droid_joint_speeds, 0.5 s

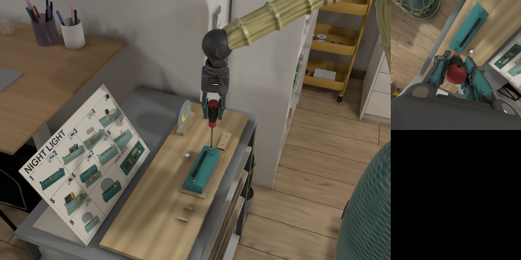R joints 151 16 40 103 -33 -65 107, 665 -20 239, 2 1 -100, 86 51 2, 31. Torso joints 516. Camera 174 845 1026, 41 -63 -66, -84 -54 0

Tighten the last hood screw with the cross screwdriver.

[-0.28, 0.24, 0.40, -0.04, -0.34, -0.27, -1.58, 1.00, 0.000]
